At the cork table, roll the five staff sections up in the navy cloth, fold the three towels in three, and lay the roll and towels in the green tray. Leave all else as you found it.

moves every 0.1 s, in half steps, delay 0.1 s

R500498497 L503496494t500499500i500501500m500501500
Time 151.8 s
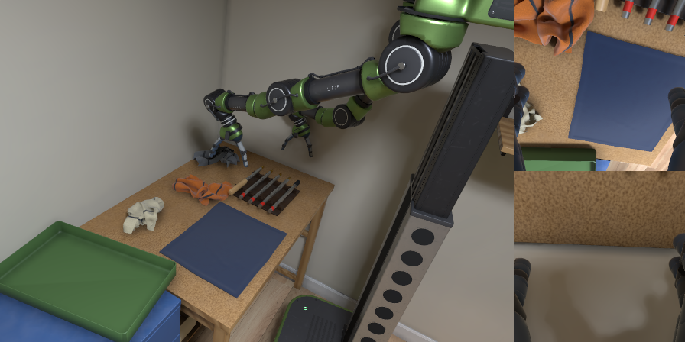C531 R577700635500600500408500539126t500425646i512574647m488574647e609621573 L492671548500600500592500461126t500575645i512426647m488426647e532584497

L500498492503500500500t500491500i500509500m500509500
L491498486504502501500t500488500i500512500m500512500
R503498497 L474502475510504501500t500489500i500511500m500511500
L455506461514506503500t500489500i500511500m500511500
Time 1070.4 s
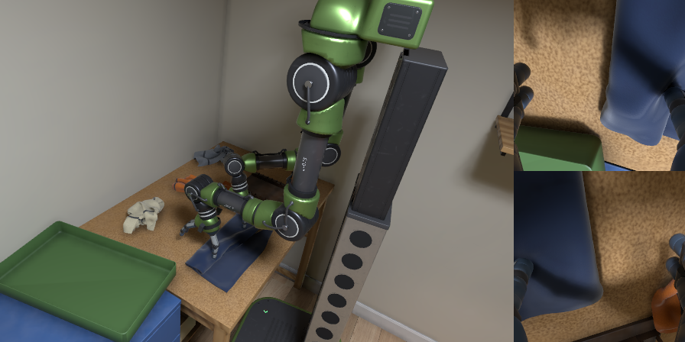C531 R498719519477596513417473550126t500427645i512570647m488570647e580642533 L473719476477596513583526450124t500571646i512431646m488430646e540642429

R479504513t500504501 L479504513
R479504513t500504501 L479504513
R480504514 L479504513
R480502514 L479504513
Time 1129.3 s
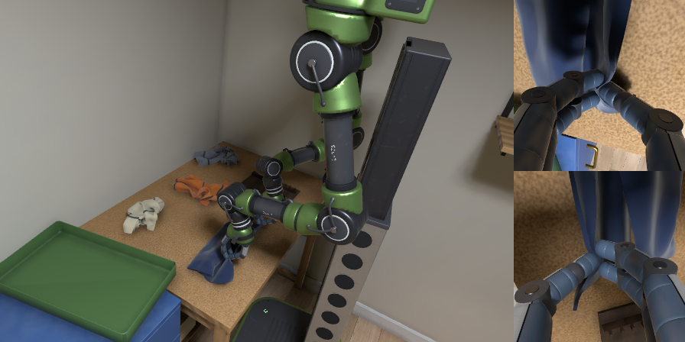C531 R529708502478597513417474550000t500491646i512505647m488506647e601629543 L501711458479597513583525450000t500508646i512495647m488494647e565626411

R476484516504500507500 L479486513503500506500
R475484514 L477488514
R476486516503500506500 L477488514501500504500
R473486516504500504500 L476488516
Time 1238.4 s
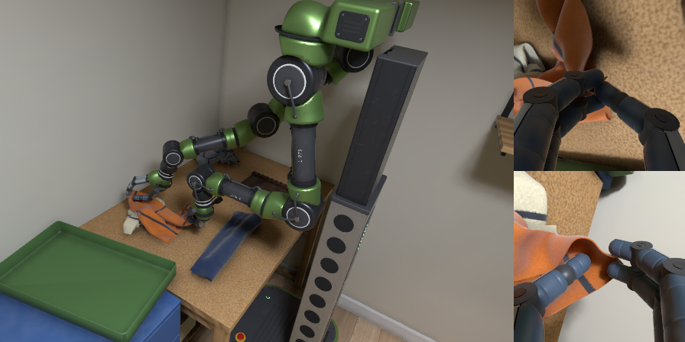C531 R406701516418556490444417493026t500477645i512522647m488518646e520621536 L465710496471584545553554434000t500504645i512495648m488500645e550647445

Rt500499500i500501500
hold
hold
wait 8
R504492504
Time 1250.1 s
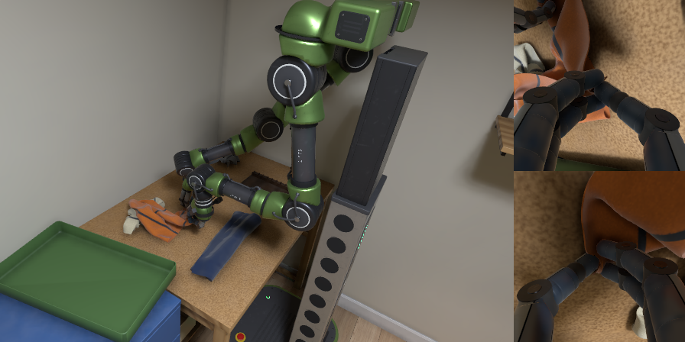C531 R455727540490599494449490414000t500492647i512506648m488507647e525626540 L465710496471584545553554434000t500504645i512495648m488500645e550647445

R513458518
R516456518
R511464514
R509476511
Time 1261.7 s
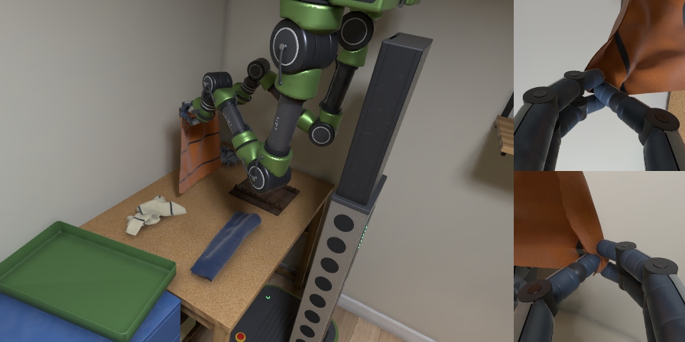C531 R474630596419547534457412518000t500493646i512506648m488507647e581632552 L447630550436547561534588468000t500504645i512495648m488500644e523631463

R514498508 L508498494
R518498510 L508498494
R523498511 L510498493500498500500
R523498511
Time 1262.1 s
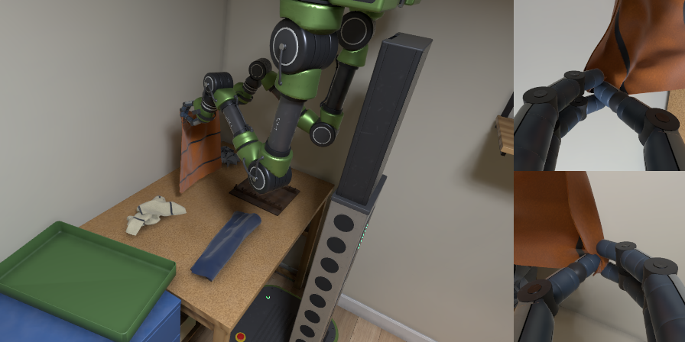C531 R476630597419547534457412518000t500493646i512506648m488507647e582632552 L448630550436547561534588468000t500504645i512495648m488500644e523632463

R520500511 L507498493
R514500508 L506498494
R510498504501502499500
hold
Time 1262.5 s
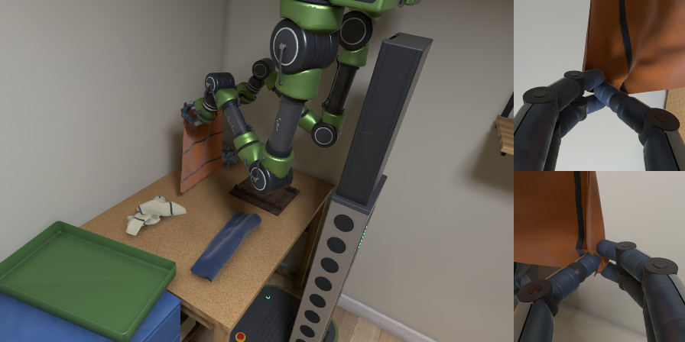C531 R479630599419547534457412518000t500493646i512506648m488507647e584632551 L449630549435547560534588468000t500504645i512495648m488500644e524632462

R504498499
R503498500500500500500
hold
hold
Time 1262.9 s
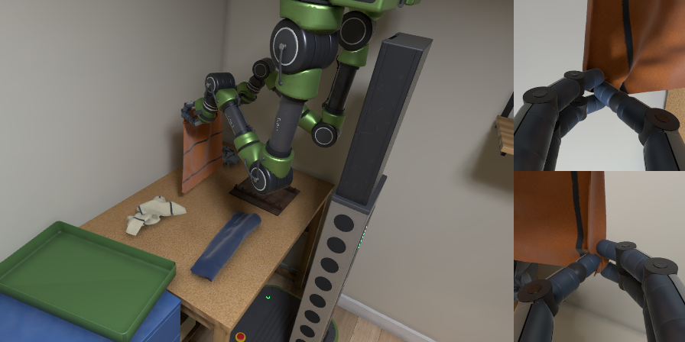C531 R480630599419547535457412518000t500493646i512506648m488507647e584632551 L449630549435547560534588468000t500504645i512495648m488500644e524632462

hold
hold
hold
hold
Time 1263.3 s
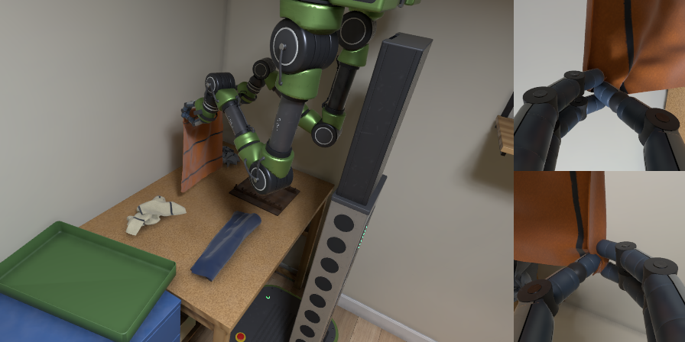C531 R480629600419547535457412518000t500493646i512506648m488507647e584632551 L449630549435547560534588468000t500504645i512495648m488500644e524632462

R504500496 L507500496
R511500494500500503500 L511500494503500500500
R523500489501500504500 L523500489504500501500
R532500484503500506500 L531500486504500504500
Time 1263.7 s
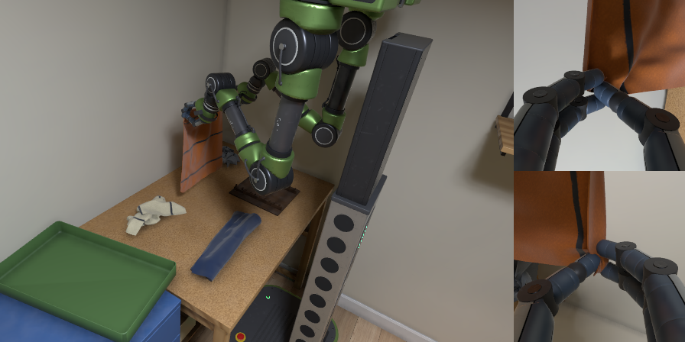C531 R481630599419547535457412518000t500493646i512506648m488507647e586632550 L450630549435546560534589468000t500504645i512495648m488500644e525632460

R541502481504500507500 L541502481506500506500
R547502479503500508500 L548502480507500507500
R549502479503500508500 L551504477507500507500
R551502477504500510500 L551504477507500507500
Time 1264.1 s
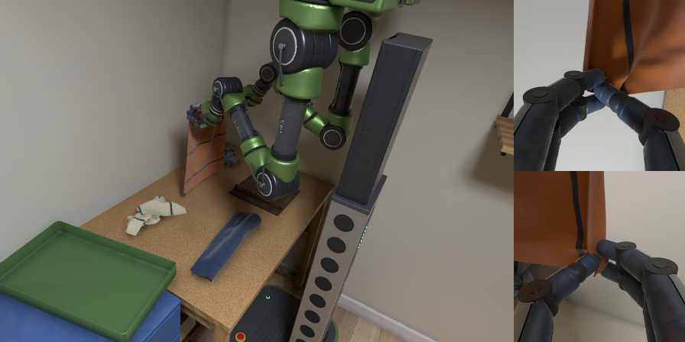C531 R487630596417543536461410517000t500493646i512506648m488507647e596631545 L457630546434542562531591471000t500504645i512495648m488500644e531632452

R549502476504500510500 L549504479504500507500
R549504476504500510500 L549502479507500507500
R547504479503500508500 L547504479506500506500
R541502481503500506500 L541502481506500506500
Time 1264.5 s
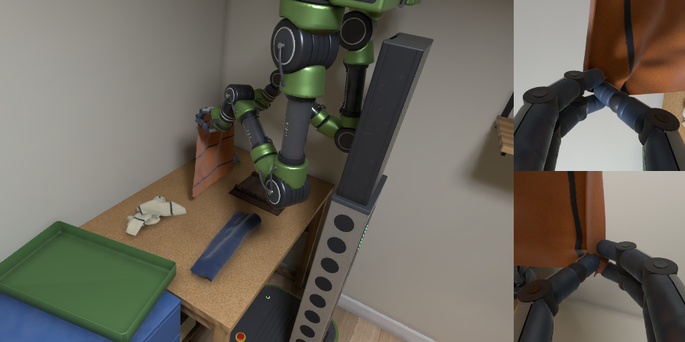C531 R494630593415538536465407515000t500493646i512506648m488507647e606630540 L464631543432538563528592474000t500504645i512495648m488500644e535631445

R531502486503500506500 L531502486
R521500490 L521500490503500503500
hold
hold
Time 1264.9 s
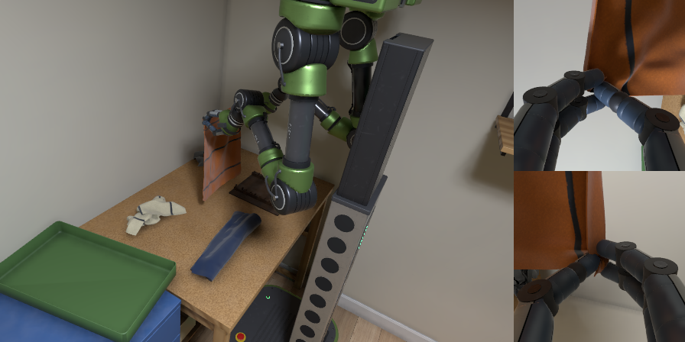C531 R500631590414534537468406513000t500493646i512506648m488507647e614627536 L470631540431535564526594477000t500504645i512495648m488500644e538630438

L503500500
hold
hold
hold
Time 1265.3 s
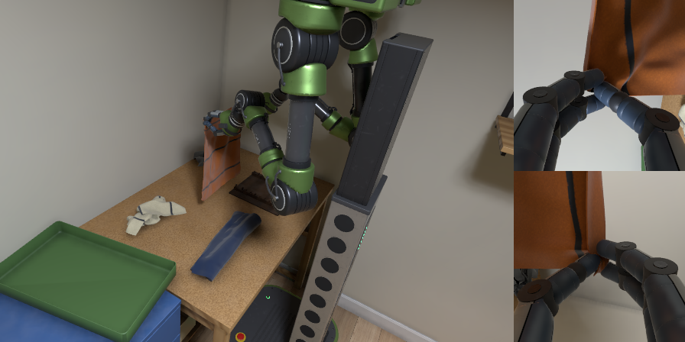C531 R501631590414534537469406513000t500493646i512506648m488507647e615626535 L470631540431534564525594477000t500504645i512495648m488500644e538630437

hold
hold
hold
hold
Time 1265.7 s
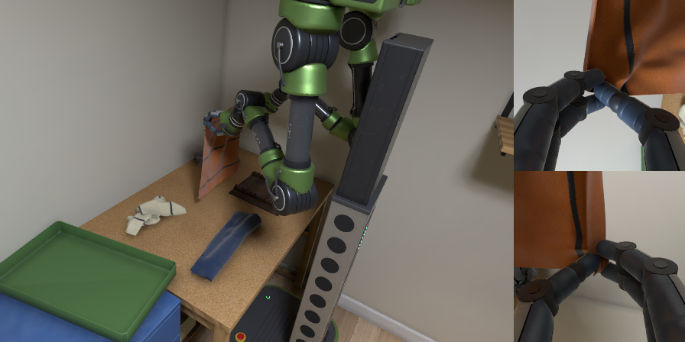C531 R501631590414534537469406513000t500493646i512506648m488507647e615626535 L470631540431534564525594477000t500504645i512495648m488500644e538630437

hold
hold
hold
hold
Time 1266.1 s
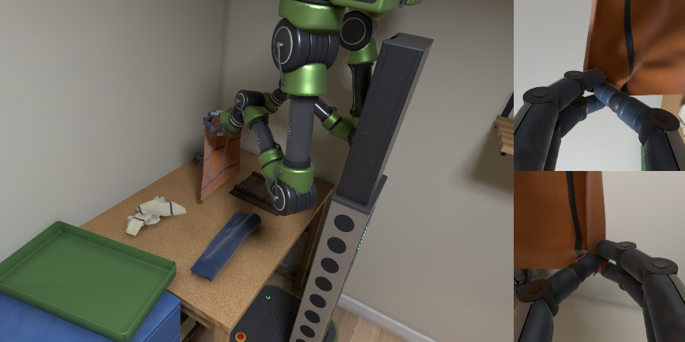C531 R501631590414534537468406513000t500493646i512506648m488507647e615626535 L470631540431534564525594477000t500504645i512495648m488500644e538630437

hold
hold
hold
hold
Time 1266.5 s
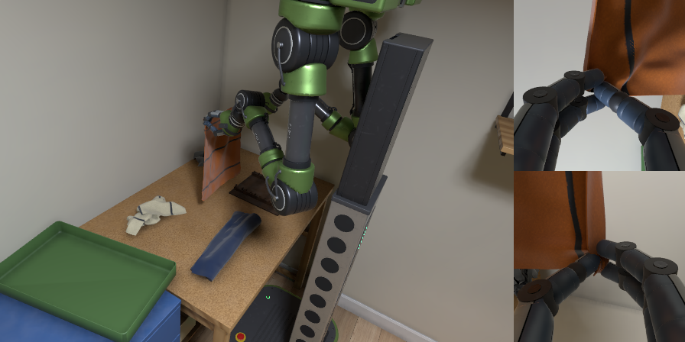C531 R501631590414534537469406513000t500493646i512506648m488507647e615626535 L470631540431534564525594477000t500504645i512495648m488500644e538630437

hold
hold
hold
hold
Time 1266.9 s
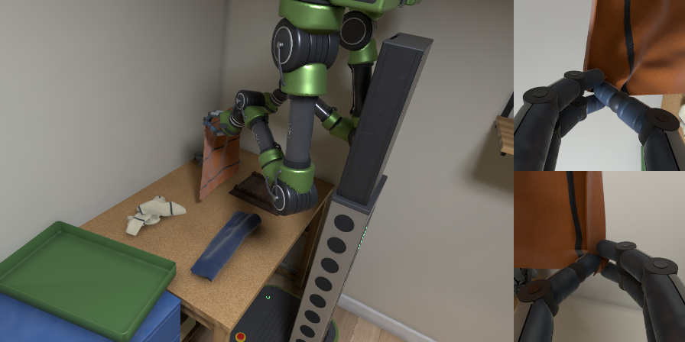C531 R501631590414534537468406513000t500493646i512506648m488507647e615626535 L470631540431534564525594477000t500504645i512495648m488500644e538630437

hold
hold
hold
hold
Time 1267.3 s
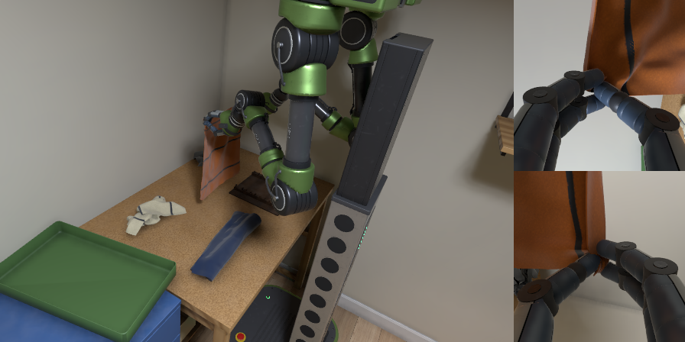C531 R501631590414534537468406513000t500493646i512506648m488507647e615626535 L470631540431534564525594477000t500504645i512495648m488500644e538630437

hold
hold
hold
hold
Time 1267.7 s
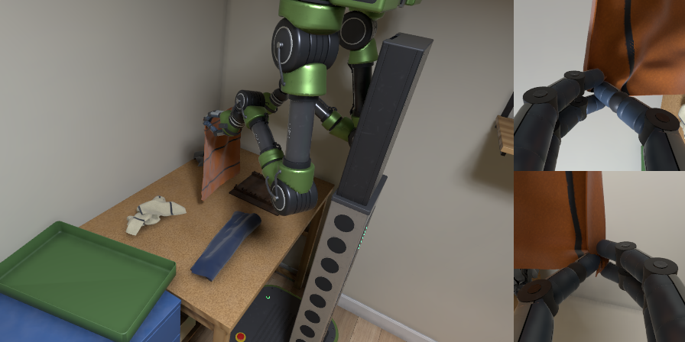C531 R501631590414534537468406513000t500493646i512506648m488507647e615626535 L470631540431534564525594477000t500504645i512495648m488500644e538630437

hold
hold
hold
hold
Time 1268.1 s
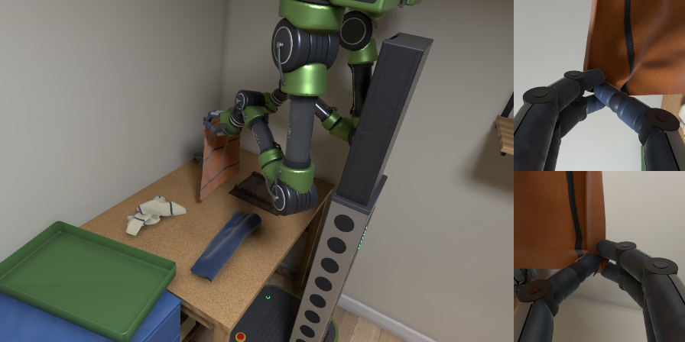C531 R501631590414534537468406513000t500493646i512506648m488507647e615626535 L470631540431534564525594477000t500504645i512495648m488500644e538630437

hold
hold
hold
hold
hold
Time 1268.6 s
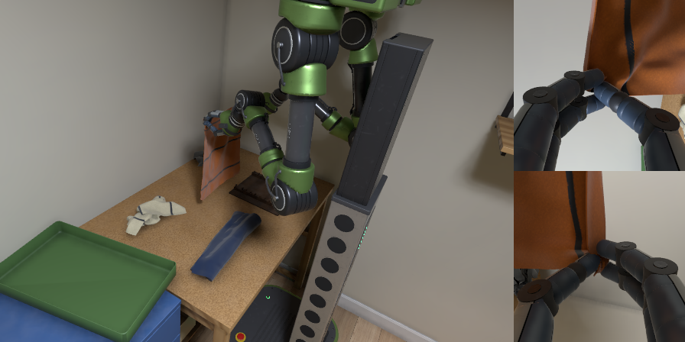C531 R501631590414534537468406513000t500493646i512506648m488507647e615626535 L470631540431534564525594477000t500504645i512495648m488500644e538630437

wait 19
R501506499 L500506500
R501512499499500499500 L500512500499500499500
R500524500499500496500 L500524500497500497500
R497534503497500494500 L497534500496500496500
R493542504497500492500 L493542504494500494500
